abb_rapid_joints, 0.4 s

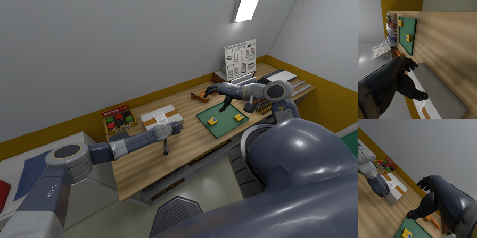R joints -67 -56 115 117 -86 71 153, 381 -382 398, 35 13 -93, 87 31 38, 84, tips 15 -3 125, 21 96 125, 4 96 125, -13 96 121, -27 96 107. L joints -11 66 -103 61 40 -30 -14, 502 -204 134, 64 2 -77, 16 97 17, 83, tips 15 2 124, 21 -96 126, 4 -96 125, -12 -96 122, -27 -94 107. Torso joints 776. Base. Head -29 51. Camera 100 -39 782, 55 -31 -77, -49 -87 0
T_ROB_R: MoveAbsJ [-67.5,-56.2,114.9,116.8,-86.4,71.3,153.5], vmax, fine, tool0;
T_ROB_R: g_MoveTo 83.7;
T_ROB_R: Set_thumb [14.8,-2.6,124.8];
T_ROB_R: Set_index [20.9,96.1,125.4];
T_ROB_R: Set_middle [3.8,96.0,125.2];
T_ROB_R: Set_ring [-12.8,96.4,121.2];
T_ROB_R: Set_little [-27.3,95.8,106.6];
T_ROB_L: MoveAbsJ [-10.8,66.5,-103.4,61.0,39.9,-30.2,-13.9], vmax, fine, tool0;
T_ROB_L: g_MoveTo 83.2;
T_ROB_L: Set_thumb [14.9,2.3,124.4];
T_ROB_L: Set_index [20.8,-95.8,125.6];
T_ROB_L: Set_middle [3.6,-96.0,125.2];
T_ROB_L: Set_ring [-12.4,-96.1,121.7];
T_ROB_L: Set_little [-26.9,-93.9,107.4];
Set_torso [775.8];
Set_base [0.0,0.0,0.0];
Set_head [-29.1,50.6];

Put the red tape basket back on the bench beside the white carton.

T_ROB_R: MoveAbsJ [-67.6,-56.4,115.1,116.8,-86.3,71.3,153.6], vmax, fine, tool0;
T_ROB_R: g_MoveTo 83.4;
T_ROB_R: Set_thumb [14.9,-2.6,124.8];
T_ROB_R: Set_index [20.8,95.4,125.4];
T_ROB_R: Set_middle [3.9,96.2,125.2];
T_ROB_R: Set_ring [-12.8,96.2,121.2];
T_ROB_R: Set_little [-27.9,96.6,106.3];
T_ROB_L: MoveAbsJ [-8.8,70.8,-102.5,67.9,42.4,-35.5,-13.4], vmax, fine, tool0;
T_ROB_L: g_MoveTo 83.1;
T_ROB_L: Set_thumb [15.2,2.3,124.4];
T_ROB_L: Set_middle [3.6,-96.1,125.2];
T_ROB_L: Set_ring [-12.7,-96.0,122.1];
T_ROB_L: Set_little [-27.6,-97.5,105.4];
Set_torso [774.9];
Set_base [-0.2,0.1,0.0];
